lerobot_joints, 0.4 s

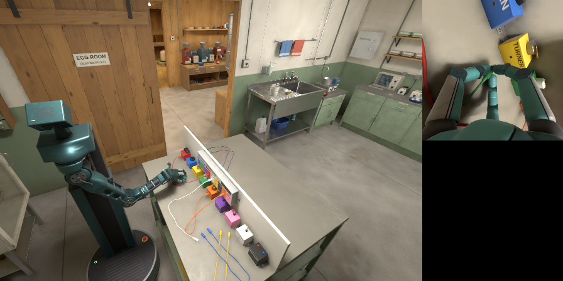R joints -92 24 90 39 -88 41, -25 577 891, -16 81 -57, 79 45 41, 10, tips 0 -14 152, 9 5 151, -13 8 151. Torso joints 644. Base. Camera 991 199 1943, -71 42 -56, 49 87 3
{"j1.pos": -91.6, "j2.pos": 23.7, "j3.pos": 89.8, "j4.pos": 38.5, "j5.pos": -87.9, "j6.pos": 40.5, "grip.pos": 7, "thumb_x.pos": 0.0, "thumb_y.pos": -14.3, "thumb_z.pos": 151.7, "index_x.pos": 9.4, "index_y.pos": 5.4, "index_z.pos": 150.7, "middle_x.pos": -13.3, "middle_y.pos": 7.7, "middle_z.pos": 151.3, "t1.pos": 644.1, "forward.pos": 0.0, "left.pos": 0.0, "turn_left.pos": 0.0}

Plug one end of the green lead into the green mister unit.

{"j1.pos": -91.6, "j2.pos": 26.0, "j3.pos": 94.2, "j4.pos": 38.2, "j5.pos": -92.8, "j6.pos": 45.2, "grip.pos": 5, "thumb_x.pos": 0.0, "thumb_y.pos": -12.4, "thumb_z.pos": 151.4, "index_x.pos": 9.3, "index_y.pos": 5.3, "index_z.pos": 150.7, "middle_x.pos": -11.3, "middle_y.pos": 5.7, "middle_z.pos": 150.3, "t1.pos": 644.2, "forward.pos": 0.0, "left.pos": 0.0, "turn_left.pos": 0.0}
